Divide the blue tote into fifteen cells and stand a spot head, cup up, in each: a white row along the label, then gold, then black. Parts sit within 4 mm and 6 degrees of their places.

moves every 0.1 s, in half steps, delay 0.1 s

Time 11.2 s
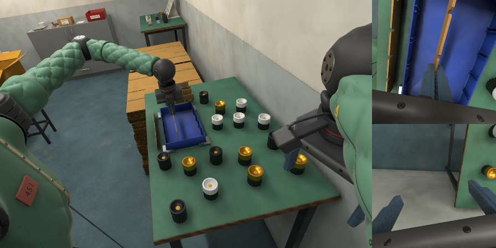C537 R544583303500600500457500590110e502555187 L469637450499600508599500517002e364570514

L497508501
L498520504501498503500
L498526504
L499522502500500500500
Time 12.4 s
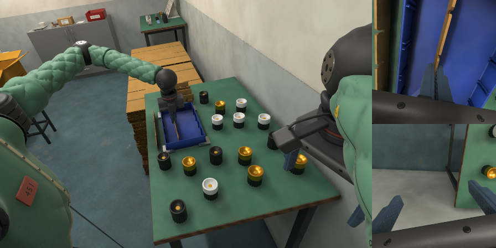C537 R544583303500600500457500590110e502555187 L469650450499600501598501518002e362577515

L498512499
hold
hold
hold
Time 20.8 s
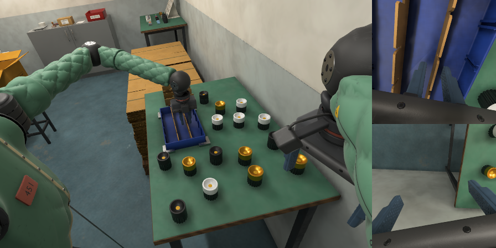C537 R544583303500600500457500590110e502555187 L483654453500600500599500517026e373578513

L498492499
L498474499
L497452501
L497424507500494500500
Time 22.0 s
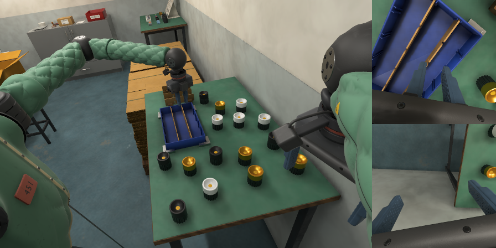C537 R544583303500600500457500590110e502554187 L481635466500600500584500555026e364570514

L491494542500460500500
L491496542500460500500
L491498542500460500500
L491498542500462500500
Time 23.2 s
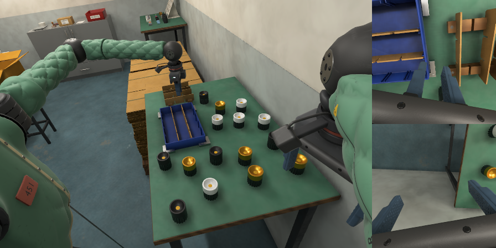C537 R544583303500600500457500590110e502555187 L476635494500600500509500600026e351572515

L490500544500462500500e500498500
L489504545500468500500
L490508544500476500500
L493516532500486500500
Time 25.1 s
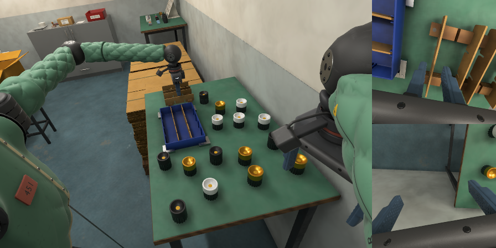C537 R544583303500600500457500590110e502554187 L474644506500600500483500599026e348575516

L498542499
L499526497e519506502
L499510497e517500501
hold
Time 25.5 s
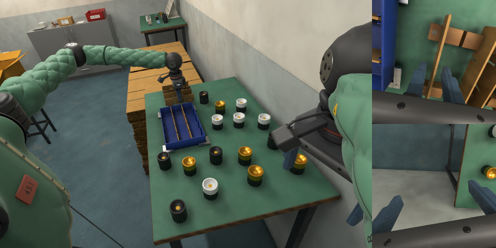C537 R544583303500600500457500590110e502554187 L474652506500600500483500599026e349577516

hold
L498496499500498500474
hold
hold
L499498497
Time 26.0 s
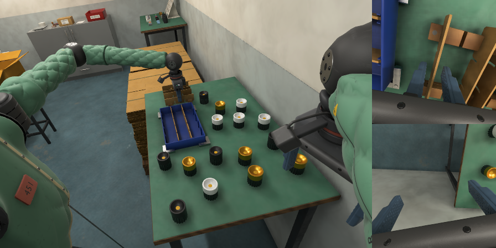C537 R544583303500600500457500590110e502554187 L474652506500600500482500598025e349577516

hold
hold
L498486499
L498466499
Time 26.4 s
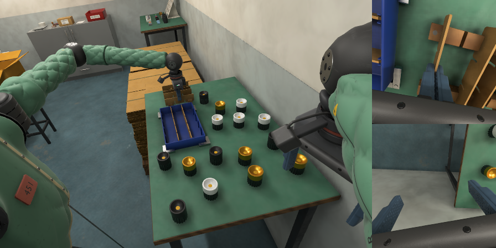C537 R544583303500600500457500590110e502554187 L474652506500600500482500598002e349577516

L499440491
L498420475501500503500
L497418451499500506500e522474499
L496436422498500510500e540478498
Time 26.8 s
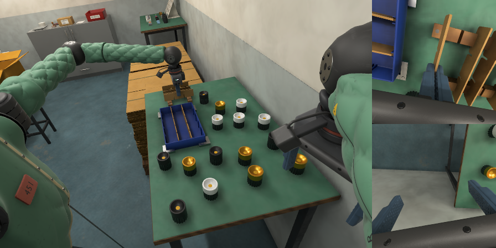C537 R544583303500600500457500590110e502554187 L474642504499600500482500598002e348575516

L496462403498500514500e549482497
L495482394497500516500
L494498402496500514500
L496508418498500510500
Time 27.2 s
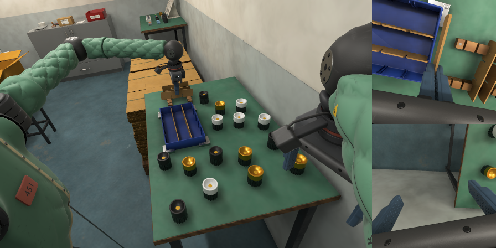C537 R544583303500600500457500590110e502555187 L473633485491600499482499598002e355570515

L495514439498500506500
L495516465
L497514488
hold
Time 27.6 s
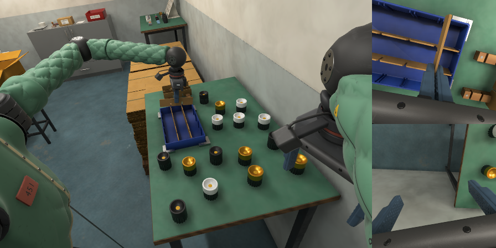C537 R544583303500600500457500590110e502555187 L473636472486599498482500598002e360571515

L498500499
L498498499
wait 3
L497498501
hold
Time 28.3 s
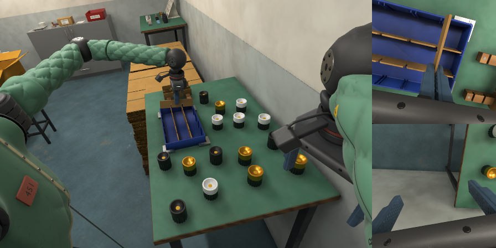C537 R544583303500600500457500590110e502555187 L473637472486599497482500598002e361572515

hold
hold
L498508499
L497518497
L496524498e516506498
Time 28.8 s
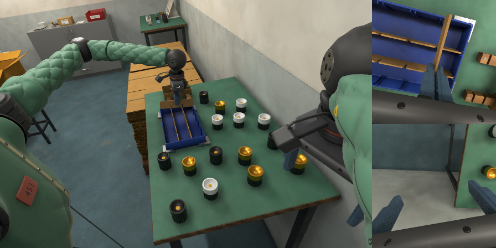C537 R544583303500600500457500590110e502555187 L473638472486599497482500598002e361572515

L496522498501502498500
L498518499501502492500
L500516500503500488500
L500516500502498486500
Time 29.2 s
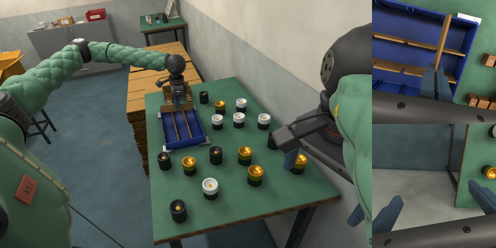C537 R544583303500600500457500590110e502554187 L473644472490600499483500599002e359574515

L496522498502500486500
L494530499503500488500
L494534499501500492500
L496532500501500494500
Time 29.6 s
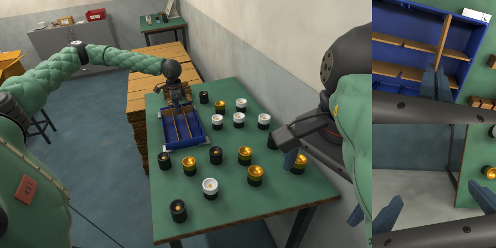C537 R544583303500600500457500590110e502554187 L472649472498600500483500598002e356576515

L498524499
L498512499
hold
hold
L498500499500500500524
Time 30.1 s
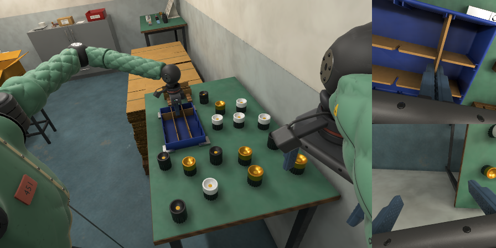C537 R544583303500600500457500590110e502554187 L472653472500600500483500598002e355578515

hold
hold
hold
L498486499
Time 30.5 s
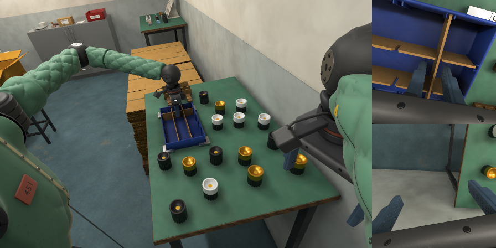C537 R544583303500600500457500590110e502554187 L472654472500600500483500598026e355578515

L498470499
L499444502e507480499
Re507500509 L498418506e504470500
L498418525
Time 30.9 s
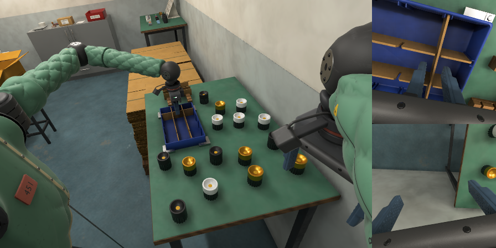C537 R544583303500600500457500590110e502554187 L472648472500600500483500598026e354576515

L497436558
L497462588
L496484602
L496496602e489498500
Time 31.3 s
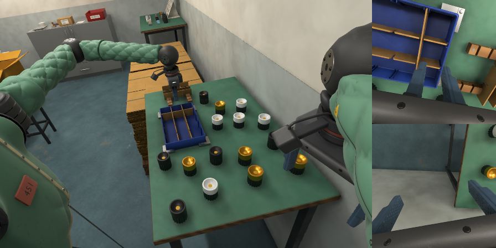C537 R544583303500600500457500590110e502554187 L472635483500600500483500598026e349572515

L496498602
L496496601
L495498598
L497502590
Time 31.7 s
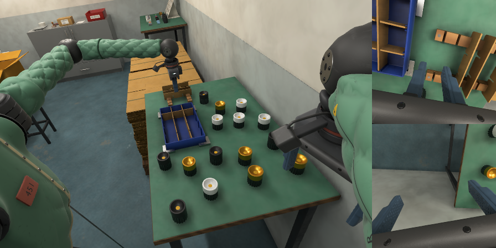C537 R544583303500600500457500590110e502555187 L471635504500600499483501598026e345572515

L496508570
L499514549e515502500
L499518523
L499512506
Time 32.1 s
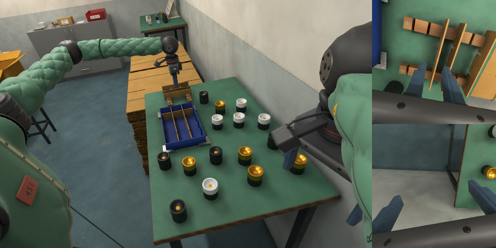C537 R544583303500600500457500590110e502555187 L471637520500600499483501598026e344574515

hold
L498498499
hold
hold
L499516497
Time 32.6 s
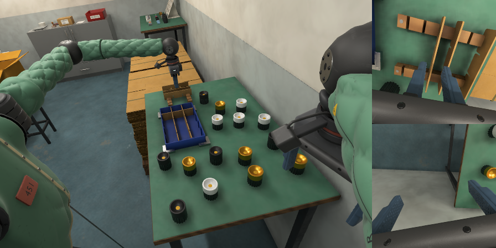C537 R544583303500600500457500590110e502555187 L471639522500600500483500598026e344574516

L499534497
L499550497
L500548500
L498540499
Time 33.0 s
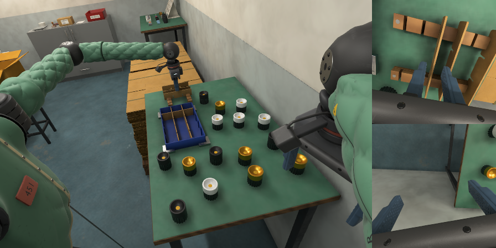C537 R544583303500600500457500590110e502555187 L471646522500600500483500598026e345576516

L499524497
L497510497
hold
hold
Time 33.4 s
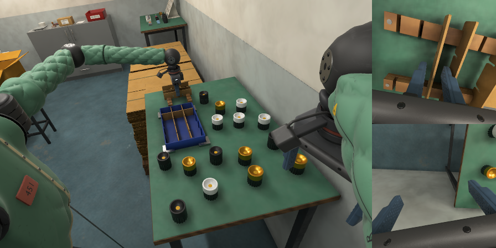C537 R544583303500600500457500590110e502555187 L471652522500600500483500598026e345578516

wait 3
L501496498
hold
hold
L499496497
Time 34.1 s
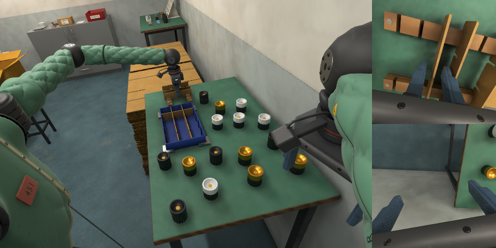C537 R544583303500600500457500590110e502555187 L471652521500600500483500598026e346578516

hold
L499496497500500500474
hold
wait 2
L498492499
